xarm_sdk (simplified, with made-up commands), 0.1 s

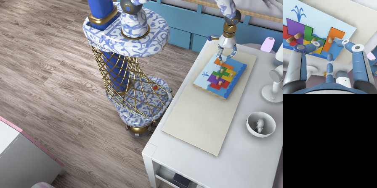R 507 199 784, 3 -1 -100, 17 99 0, 41, tips 0 -29 147, 25 14 146, -25 14 147. Base. Camera 720 -752 1729, -39 43 -81, 82 57 -10
arm.set_servo_cartesian([507.1, 198.7, 783.7, -179.9, 1.7, 170.4])
arm.set_gripper_position(246)
arm.move_thumb(0.0, -28.9, 146.7)
arm.move_index(24.8, 13.9, 146.4)
arm.move_middle(-24.7, 14.1, 146.5)
base.move(0.0, 0.0, 0.0)

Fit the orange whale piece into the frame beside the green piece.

arm.set_servo_cartesian([489.6, 192.0, 824.1, -177.0, 8.2, 170.7])
arm.set_gripper_position(252)
arm.move_thumb(0.0, -29.5, 146.5)
arm.move_index(25.6, 14.6, 146.2)
arm.move_middle(-25.4, 14.3, 146.5)
base.move(-0.1, 0.1, 0.0)
